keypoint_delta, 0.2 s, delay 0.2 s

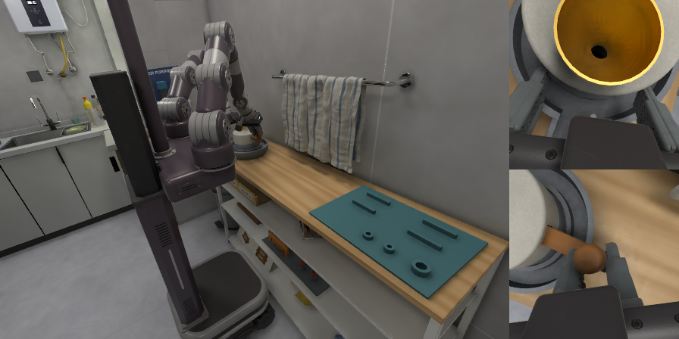R -26 383 1150, 25 87 43, 89 -3 -45, 26. L -137 434 1322, 36 82 -44, -78 1 -63, 92. Base. Camera 529, -5 45 89, 99 11 0

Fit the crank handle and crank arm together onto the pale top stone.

R495502513499498499483501509 L502504495505496499499498492
